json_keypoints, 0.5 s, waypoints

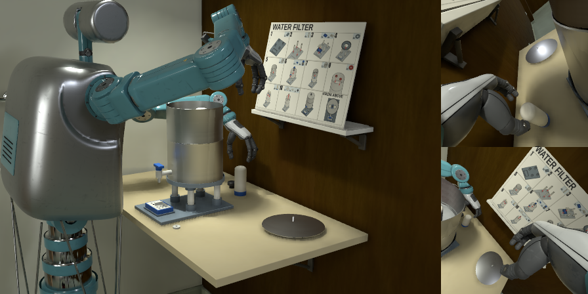R 490 -240 435, -1 0 -100, 98 17 -1, 47, tips 15 16 125, 24 77 125, 6 78 125. L 669 51 143, 0 0 -100, -50 87 0, 58, tips 15 -11 124, 24 -83 125, 6 -83 126. Base. Camera -395 -1467 618, 53 82 -23, 84 -54 1
{"right": {"points": [490.6, -240.0, 554.6, 457.2, -246.1, 434.8, 522.8, -234.6, 434.4], "thumb": [14.7, 16.1, 124.8], "index": [24.3, 77.4, 125.4], "middle": [5.9, 78.0, 125.2]}, "left": {"points": [669.3, 51.2, 263.4, 649.3, 84.5, 143.4, 688.1, 17.4, 143.3], "thumb": [15.1, -10.8, 124.1], "index": [24.1, -83.3, 125.3], "middle": [6.4, -83.5, 125.5]}, "base": [0.0, 0.0, 0.000]}

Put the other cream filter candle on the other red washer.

{"right": {"points": [490.5, -239.8, 554.3, 457.0, -245.9, 434.5, 522.7, -234.5, 434.1], "thumb": [14.8, 16.1, 124.8], "index": [24.3, 77.3, 125.5], "middle": [5.7, 78.2, 125.2]}, "left": {"points": [667.6, 48.6, 225.3, 652.3, 75.8, 105.4, 682.9, 22.9, 105.1], "thumb": [15.2, -19.9, 124.2], "index": [24.0, -74.4, 125.3], "middle": [6.3, -74.6, 125.6]}, "base": [-0.2, 0.0, 0.000]}
